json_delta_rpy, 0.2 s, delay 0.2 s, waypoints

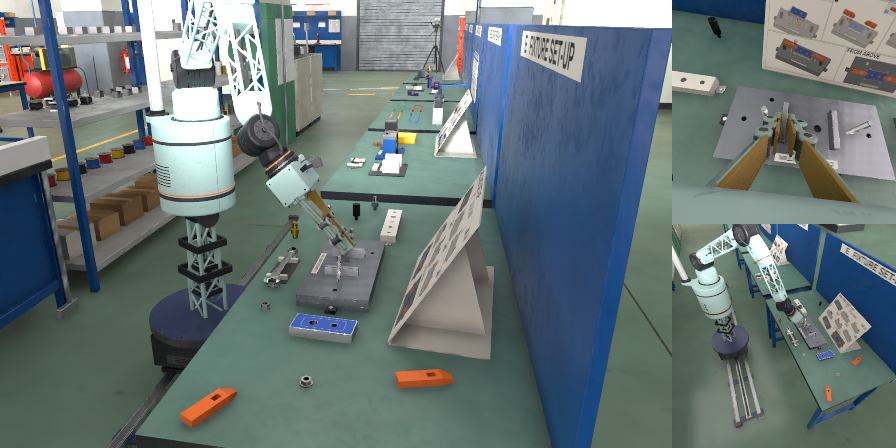R -173 -954 66, 34 -52 -78, -84 -55 0, 11. Base. Camera -1095 -1820 586, 67 65 -35, 69 -72 0

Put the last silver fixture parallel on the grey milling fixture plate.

{"arm": {"position": {"x": 0.0, "y": 0.0, "z": -5.0}, "rotation": {"roll": 0.1, "pitch": 0.1, "yaw": -0.1}, "grip": 0.05}, "base": {"forward": 0.3, "left": 0.2, "turn_left": 0.0}}
